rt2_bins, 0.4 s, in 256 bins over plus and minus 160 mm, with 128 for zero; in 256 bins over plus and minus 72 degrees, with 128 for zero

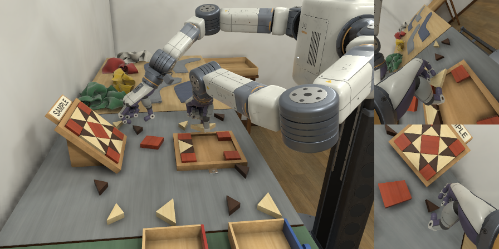R 667 -63 30, 0 0 -100, 95 32 0, 27, tips 17 18 107, 16 76 107, 6 44 74, -10 40 66, -21 39 59. L 453 36 50, 0 0 -100, -3 100 0, 23, tips 17 -21 107, 17 -71 108, 6 -45 63, -10 -42 56, -22 -42 51. Camera 587 899 475, -8 -90 -43, -100 9 0

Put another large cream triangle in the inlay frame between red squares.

0 128 128 128 128 128 128 183 128 128 128 128 128 128 128 128 128 128 128 128 128 128 128 128 127 121 128 128 127 235 128 128 128 128 128 128 128 128 128 128 128 128 128 128 128
